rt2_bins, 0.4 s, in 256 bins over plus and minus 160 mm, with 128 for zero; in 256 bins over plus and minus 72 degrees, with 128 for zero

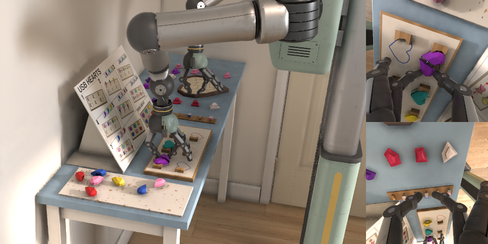R 401 -330 892, -6 14 -99, -100 1 7, 18, tips 0 -19 144, 23 102 129, 0 18 146, -23 102 129. L 412 75 834, -7 -1 -100, 97 22 -7, 19, tips 0 21 145, 23 -80 145, 0 -16 146, -23 -79 144. Base. Camera 77 1500 1669, 17 -88 -44, -97 -22 5

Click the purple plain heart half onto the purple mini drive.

0 128 128 128 128 128 128 217 128 128 128 128 128 128 128 128 128 128 128 128 129 129 129 128 127 130 247 128 125 127 128 128 128 128 133 126 128 128 128 128 128 128
